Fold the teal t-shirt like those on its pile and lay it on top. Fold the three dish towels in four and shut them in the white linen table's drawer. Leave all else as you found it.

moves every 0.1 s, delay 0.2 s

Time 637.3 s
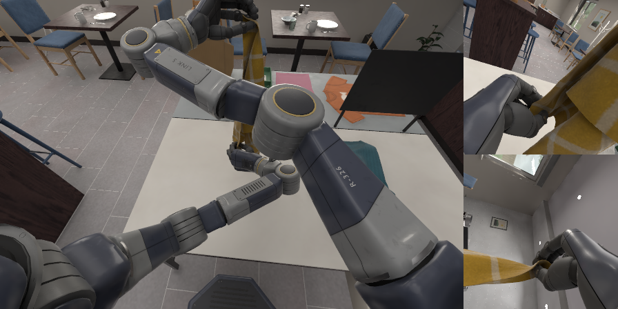C553 R510540372600508498505458591000t516546621i522557625m504554624r487551621l472553609e521552304 L507635364494542590600500507000t517454621i521441625m504442624r488443622l472441609e472620283 E505552

Li499510496
Ll500501500
Li499511496
hold
Lt501490496
hold
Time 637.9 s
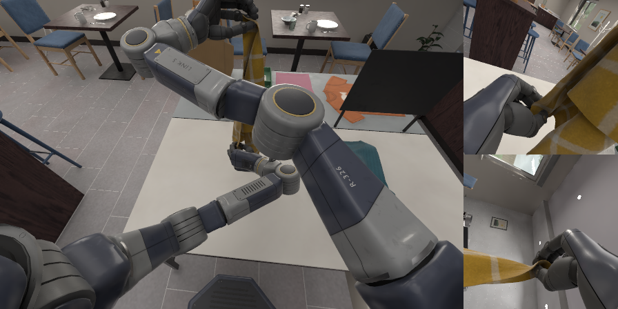C553 R510540372600508498505458591000t516546621i522557625m504554624r487551621l472553609e521552304 L507635364494542590600500507000t517454621i521441625m504444624r488446622l472443609e472620283 E505552

hold
Lr500501500l500501500
Lt501490496m501503499
hold
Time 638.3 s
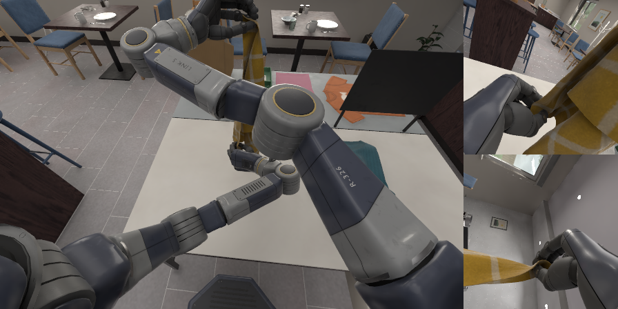C553 R510540372600508498505458591000t516546621i522557625m504554624r487551621l472553609e521552304 L507635364494542590600500507000t517453621i521440625m504444624r488446621l472444609e472620283 E505552

Li500512496
hold
Lt500489495
Lt500489495m500504498
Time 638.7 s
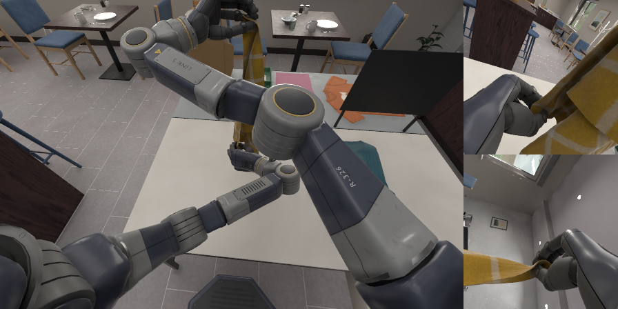C553 R510540372600508498505458591000t516546621i522557625m504554624r487551621l472553609e521552304 L507635364494542590600500507000t517453621i521440625m504444624r488447621l472444609e472620283 E505552

R504500499 L501498500500503500500
R508500501500498501500 L501496502500506500500
R513500502500495503500 L500493504500510500500
R517500503500493504500 L500492506500513500500
R520500504500493504500 L501491506500515501500
